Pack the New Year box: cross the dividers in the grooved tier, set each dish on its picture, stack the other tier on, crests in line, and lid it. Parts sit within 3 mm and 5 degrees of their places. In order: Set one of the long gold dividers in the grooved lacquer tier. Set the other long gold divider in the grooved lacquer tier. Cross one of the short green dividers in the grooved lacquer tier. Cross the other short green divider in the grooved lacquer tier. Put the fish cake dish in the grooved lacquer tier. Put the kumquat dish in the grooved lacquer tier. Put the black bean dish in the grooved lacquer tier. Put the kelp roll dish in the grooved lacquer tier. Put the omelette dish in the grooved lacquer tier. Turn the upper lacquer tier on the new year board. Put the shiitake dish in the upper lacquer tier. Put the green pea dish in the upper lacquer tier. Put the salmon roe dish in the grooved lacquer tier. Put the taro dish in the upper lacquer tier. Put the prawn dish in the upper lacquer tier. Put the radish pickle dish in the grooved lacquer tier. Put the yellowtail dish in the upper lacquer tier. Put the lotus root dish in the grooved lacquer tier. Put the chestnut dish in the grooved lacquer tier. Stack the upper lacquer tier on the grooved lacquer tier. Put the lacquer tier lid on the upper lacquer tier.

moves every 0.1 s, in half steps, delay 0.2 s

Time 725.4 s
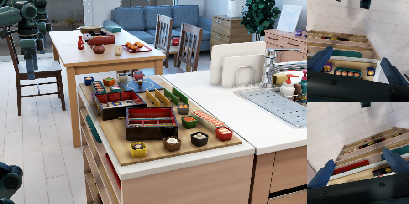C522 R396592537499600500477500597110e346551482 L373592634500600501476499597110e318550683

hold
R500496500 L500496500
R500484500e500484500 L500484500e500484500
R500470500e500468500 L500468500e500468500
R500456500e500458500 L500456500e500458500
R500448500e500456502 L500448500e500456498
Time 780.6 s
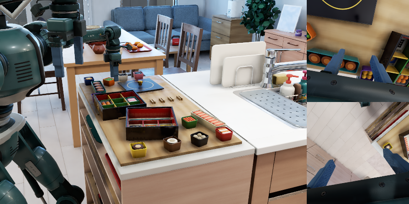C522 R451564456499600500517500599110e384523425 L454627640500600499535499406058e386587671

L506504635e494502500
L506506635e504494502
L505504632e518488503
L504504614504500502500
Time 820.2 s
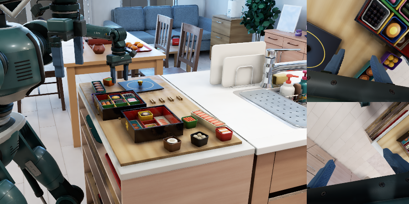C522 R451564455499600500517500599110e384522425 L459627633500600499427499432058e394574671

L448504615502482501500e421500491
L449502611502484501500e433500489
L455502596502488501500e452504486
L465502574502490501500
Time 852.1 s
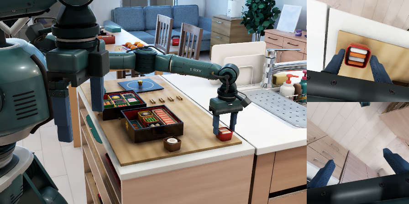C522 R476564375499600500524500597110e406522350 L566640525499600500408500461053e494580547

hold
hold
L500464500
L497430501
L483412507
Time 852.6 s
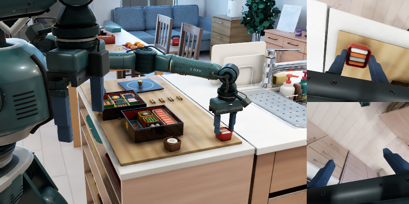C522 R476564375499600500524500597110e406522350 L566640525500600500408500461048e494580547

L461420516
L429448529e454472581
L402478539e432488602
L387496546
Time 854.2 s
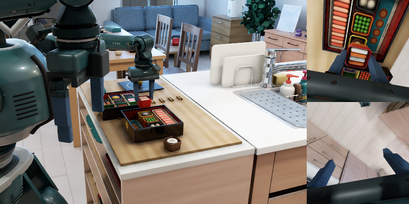C522 R476564375499600500524500597110e406522350 L489622557500600500407500463048e425574595

L385502548e355508453
L407514538e386508451
L434528526e419508458
L465524516
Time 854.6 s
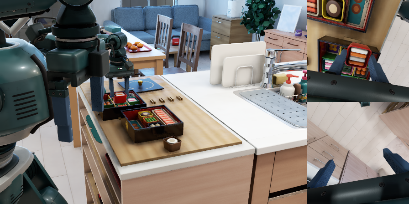C522 R476564375499600500524500597110e406521350 L465622568500600499407500464048e393576590

L487508506502500501500
hold
hold
L502528501
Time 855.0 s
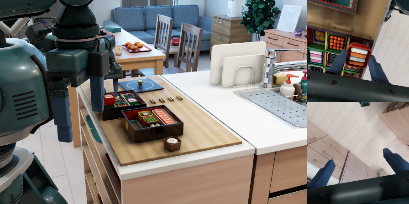C522 R476564375499600500524500597110e406522350 L456626571500600500407500464048e382577584

L502552501
L500540500
L500514500
hold
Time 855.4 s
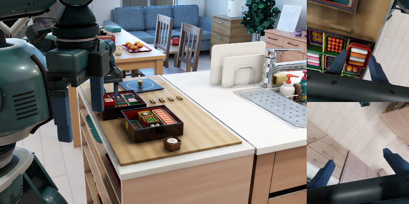C522 R476564375499600500524500597110e406522350 L456632571499600500407499464048e382577584

L500502500500502500510
hold
hold
hold
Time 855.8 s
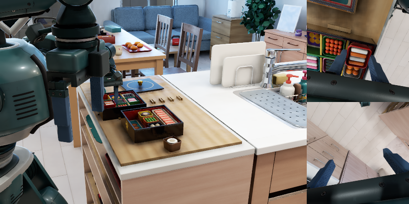C522 R476564375499600500524500597110e406522350 L456634571500600500407500464050e382577584

hold
hold
L495466515e491504495
L488438536e482502490
L475450574e470500482
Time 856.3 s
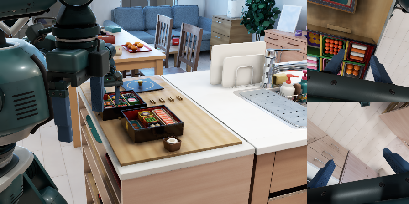C522 R476564375499600500524500597110e406522350 L456633572499600500406499465058e382577584

L464478606500502500500e472500478
L458492625e477498482
L457496627499502502500e490494492
L457496627e498498499
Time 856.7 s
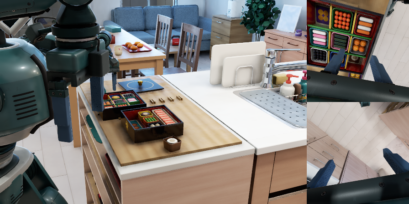C522 R476563375499600500524500597110e406522350 L450624589500600499406500465058e377577580

L457496627502502501500e510496508
L455498626502504501500e518492515
L458496623e527494520
L464494606502502501500
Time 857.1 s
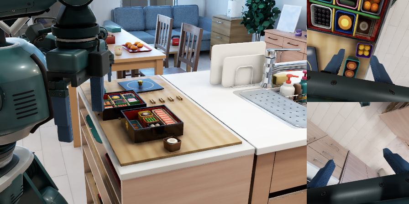C522 R476564375499600500524500597110e406521350 L442624616500600498406499466058e376576580

L471496585
L483500549
L496500518
hold
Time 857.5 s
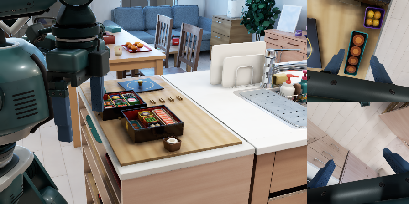C522 R476564375499600500524500597110e406521350 L435623637500600498405499467058e382575584

hold
L495522515
L490546530
L488558534
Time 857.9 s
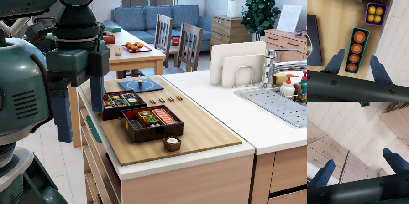C522 R476564375499600500524500597110e406521350 L435623638500600499405499468058e383574585

L490560530500502500500e516528508
L494556519
L498548506
L500530500
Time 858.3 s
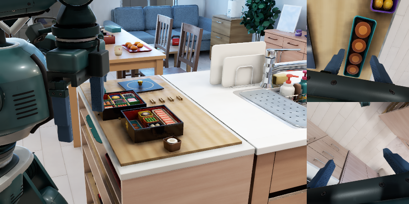C522 R476564375499600500524500597110e406521350 L433636645500600498405499468058e386578586

L500512500
hold
L500500500
L500500500500500500476
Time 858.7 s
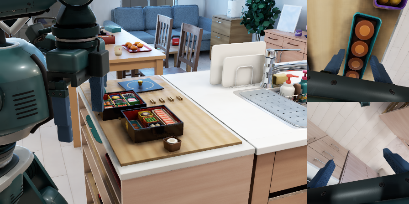C522 R476564375499600500524500597110e406521350 L433641645500600499405500468058e387581586

hold
hold
hold
hold
hold
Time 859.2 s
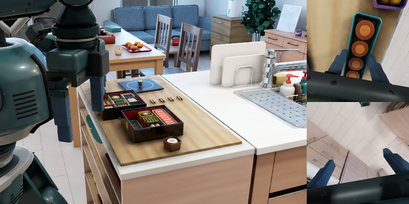C522 R476564375499600500524500597110e406521350 L433641645500600499405500468049e387581586

L500464500
L501428496
L508410484e491468497
L518412466e487476494
L535442434500498500500
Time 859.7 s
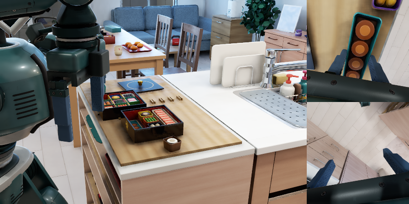C522 R476564376499600500524500597110e406521350 L433634645500600499405499468049e386577586

L549476405
L556498390
L559502387499498497500e488508492
L560502385e495514496
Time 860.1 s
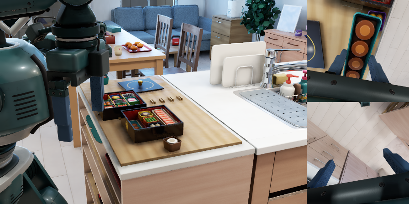C522 R476564375499600500524500597110e406522350 L439621632500600499405499468049e382574584

L560502385e507508504
L560502385e518502510
Re500498500 L560502385498498499500e528504518
L560502385e537500523
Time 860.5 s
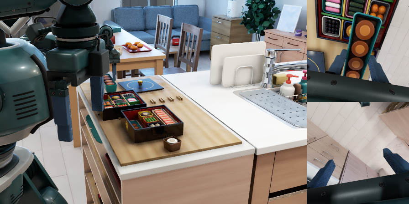C522 R476564375499600500524500597110e406522350 L451621607500600500406500467049e381575583

L561504383e556502529
L561502383e569496534
L561504383498498499500e581496536
L559502383e600496534
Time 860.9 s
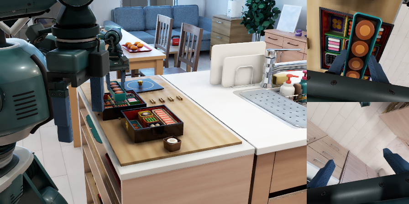C522 R476564375499600500524500597110e406521350 L463621583500600500406500466049e389575588

L558500384e617496529
L558502384
L557504386498498499500
L548510407
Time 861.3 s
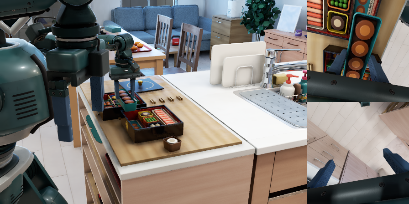C522 R476564375499600500524500597110e406521350 L475622558500600501406500465049e410574594

L536516432
L518512464
hold
hold
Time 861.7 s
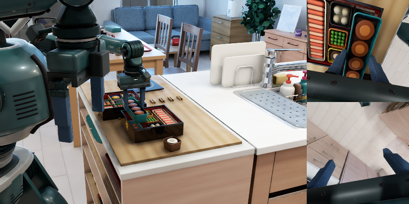C522 R476564375499600500524500597110e406521350 L485624538500600501407500464049e435573594

hold
L500526500
L500550500
L499540502
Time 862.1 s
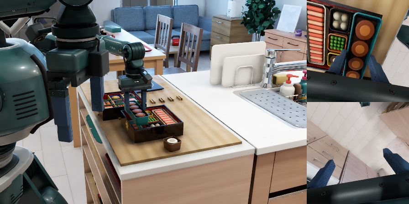C522 R476564375499600500524500597110e406521350 L485625537500600500407500464049e437573594

L502514501
L500502500
L500502500502500501510
L500500500502500501509
